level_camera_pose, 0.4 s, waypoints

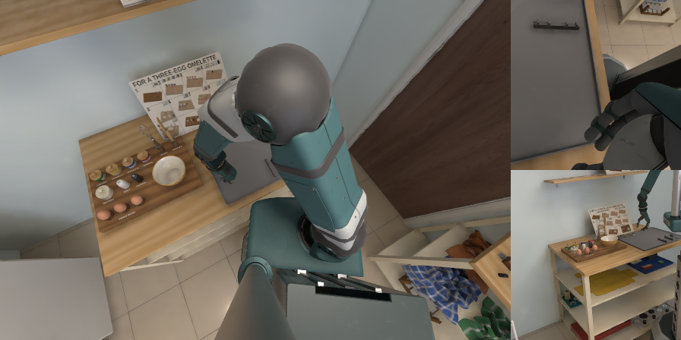R -141 695 277, -50 84 19, 78 54 -33, 27, tips 15 26 124, 21 68 125, 4 67 125. Base. Camera 1727, 0 92 39, 100 0 0
R465674319450584519578554467027t500500500i500500500m500500500 B500500500

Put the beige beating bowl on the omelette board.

done
